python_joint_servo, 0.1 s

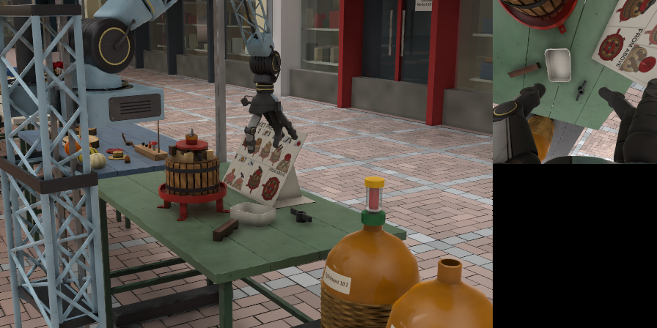R joints -10 51 8 97 -11 33 14, 725 190 258, -1 0 -100, 98 19 -1, 100, tips 0 -68 176, 30 125 157, 0 56 178, -30 125 157. Torso joints 702. Camera -624 -1579 707, 57 79 -23, 81 -58 -1
arm.servo_j([-0.177, 0.893, 0.139, 1.699, -0.198, 0.574, 0.237])
arm.gripper.move(0.100)
arm.move_thumb(0.000, -0.068, 0.176)
arm.move_index(0.030, 0.125, 0.157)
arm.move_middle(0.000, 0.056, 0.178)
arm.move_ring(-0.030, 0.125, 0.157)
torso.move(0.702)

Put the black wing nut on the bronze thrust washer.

arm.servo_j([-0.139, 0.967, 0.103, 1.642, -0.175, 0.546, 0.266])
arm.gripper.move(0.082)
arm.move_thumb(0.000, -0.059, 0.176)
arm.move_index(0.030, 0.124, 0.157)
arm.move_middle(0.000, 0.044, 0.178)
arm.move_ring(-0.030, 0.124, 0.156)
